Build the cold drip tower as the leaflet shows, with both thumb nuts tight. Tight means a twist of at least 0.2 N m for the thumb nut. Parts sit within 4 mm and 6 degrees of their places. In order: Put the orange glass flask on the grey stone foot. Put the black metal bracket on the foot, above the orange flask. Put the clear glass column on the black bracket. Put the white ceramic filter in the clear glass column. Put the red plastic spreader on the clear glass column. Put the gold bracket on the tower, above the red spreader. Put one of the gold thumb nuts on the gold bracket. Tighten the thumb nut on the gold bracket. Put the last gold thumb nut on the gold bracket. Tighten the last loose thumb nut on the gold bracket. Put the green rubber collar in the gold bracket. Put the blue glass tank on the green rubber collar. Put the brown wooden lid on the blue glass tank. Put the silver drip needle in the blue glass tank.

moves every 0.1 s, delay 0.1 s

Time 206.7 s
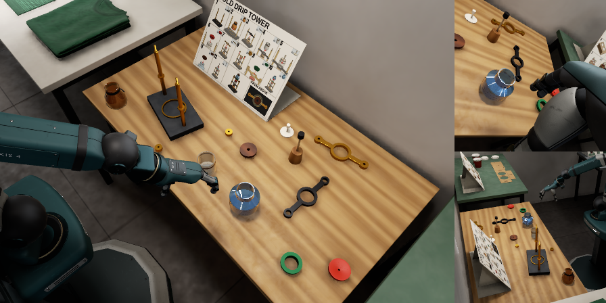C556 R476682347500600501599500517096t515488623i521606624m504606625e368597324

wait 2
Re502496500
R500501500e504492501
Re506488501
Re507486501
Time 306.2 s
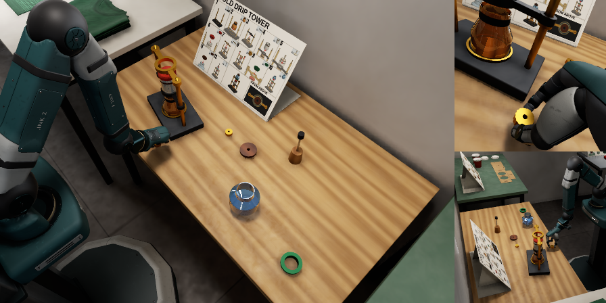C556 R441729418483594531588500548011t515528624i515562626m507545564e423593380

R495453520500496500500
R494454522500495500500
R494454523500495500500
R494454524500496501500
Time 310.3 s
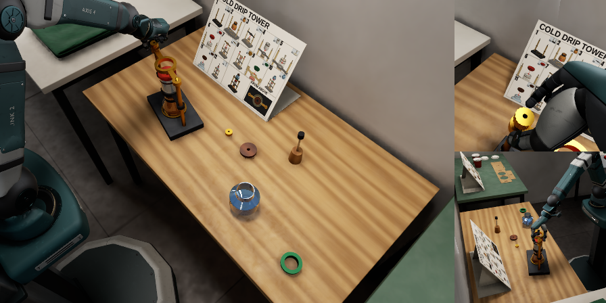C556 R442677476477593527575500566026t515519624i515575626m507544567e405581372

Rm500500504
hold
hold
R500491500
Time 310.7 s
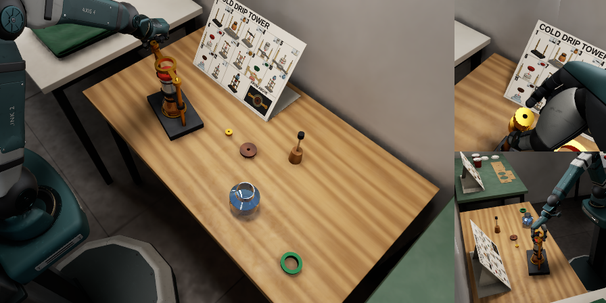C556 R442677476477593527575500566026t515519624i515575626m506543574e405581372

R500484500499498499500
R500485502493488492500
R500492505487477486500
R499495508483468481500
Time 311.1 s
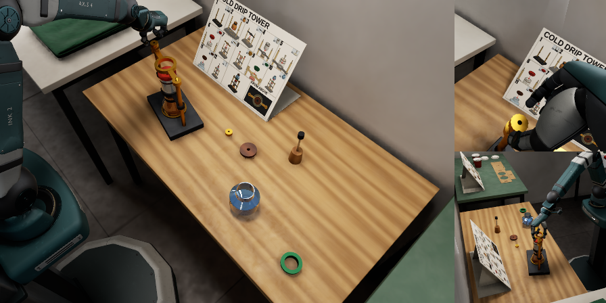C556 R442671476482597518566499575026t515519624i515575626m506543574e405580371

R499494508481462479500
R498493508481458479500
R498494507482457479500
R498495506482456481500
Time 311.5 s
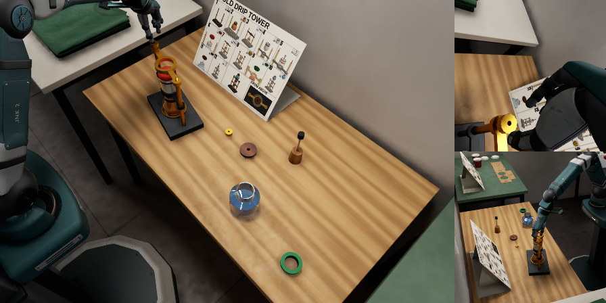C556 R443669478512598487515511598026t515519624i515575626m506543574e406584377

R498495505483455482500
R499496504484454483500
R500495503484453485500
R500495503484453487500
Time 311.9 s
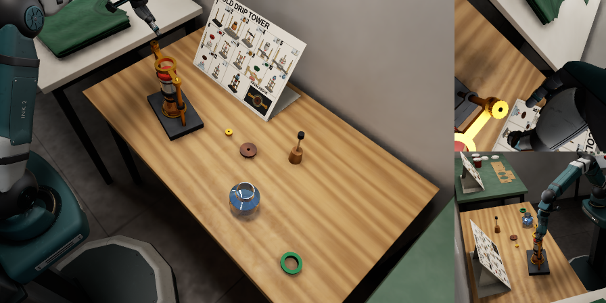C556 R444667480549586485457539581026t515519624i515575626m506543574e406589384

R501496502485453488500
R503495501486453490500
R503494501487453491500
R504495501487453493500
